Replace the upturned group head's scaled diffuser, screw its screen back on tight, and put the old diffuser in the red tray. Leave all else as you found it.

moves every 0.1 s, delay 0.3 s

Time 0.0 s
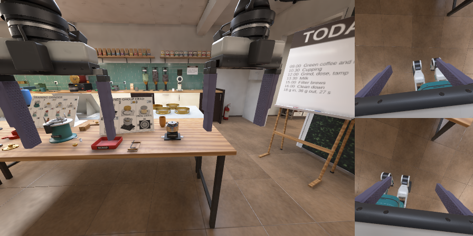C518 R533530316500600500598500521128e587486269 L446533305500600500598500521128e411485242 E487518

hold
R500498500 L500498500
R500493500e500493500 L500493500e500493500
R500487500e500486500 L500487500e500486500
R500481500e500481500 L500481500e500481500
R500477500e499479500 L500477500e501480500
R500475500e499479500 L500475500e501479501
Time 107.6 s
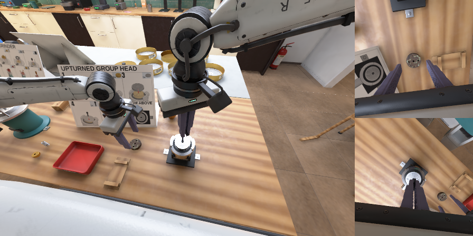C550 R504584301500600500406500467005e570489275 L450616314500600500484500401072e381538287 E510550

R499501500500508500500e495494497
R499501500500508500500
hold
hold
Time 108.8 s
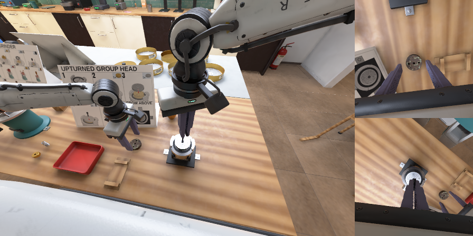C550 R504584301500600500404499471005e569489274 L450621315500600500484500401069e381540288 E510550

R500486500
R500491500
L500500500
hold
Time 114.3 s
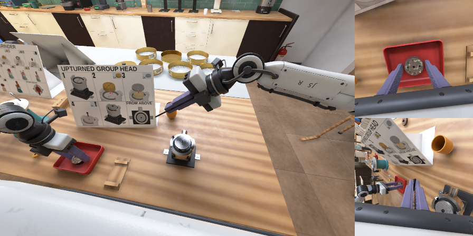C550 R489581325426566514565575488004e603539277 L394628298500600500599500484064e361539233 E510550

L500491500e500503495
L500480500e500504492
L500464500e501504493
L501452501500499500464e500503493
L507449502499496498500e500503502
L515452505498492495500
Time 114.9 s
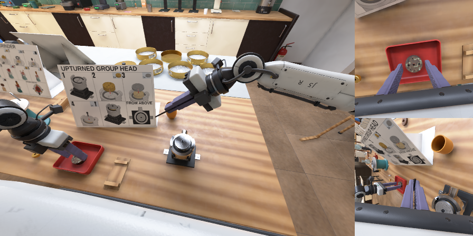C550 R489581325426566514565575488004e604539277 L394621298500600501599500484064e361540231 E510550

L530463511497484491500
L544474515494476487500
L554481519491471485500
L558484521490468484500
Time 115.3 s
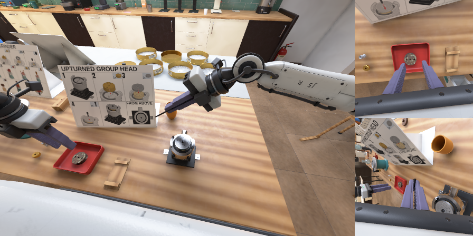C550 R489581325426566514565575488004e604539277 L399600300506600500600494494037e361541232 E510550

L560485521488468483500
L560484521486469483500
L560484521484469484500
L560484521482470484500
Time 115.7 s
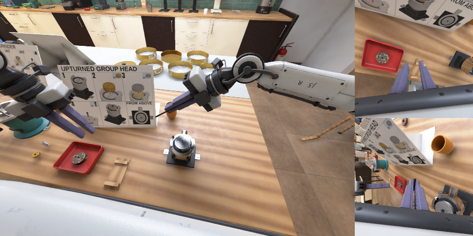C550 R489581325426566514565575488004e603539277 L419593307525597495592478533028e362538247 E510550

L559483522480472484500
L559483522478473485500e515495532
L557485521477475486500e516495531
L552487518479479487500e515497526
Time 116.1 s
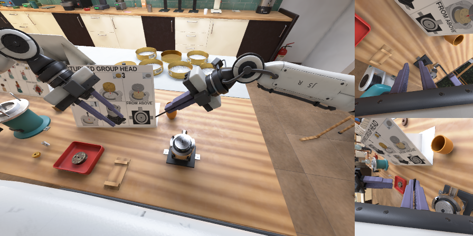C550 R489581325426566514565575488004e603539277 L445586316551586490560474576028e366535263 E510550

L541498510486486491500e511501518
L529509503494493496500
L522515499
L519516498
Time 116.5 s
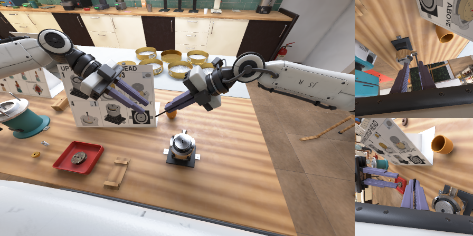C550 R489580325426566514565575488004e603539277 L472578325572568486522498598028e373533277 E510550

L516515497
L513512498500500500472
L507507499
hold
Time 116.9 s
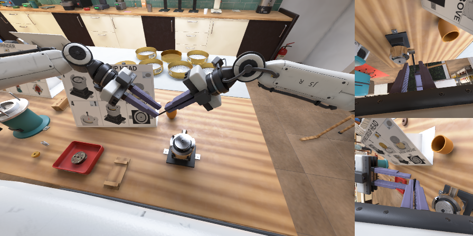C550 R489580325426566514565575488004e603538277 L482584324574566486518500598028e377534282 E510550

L500500500
hold
hold
hold
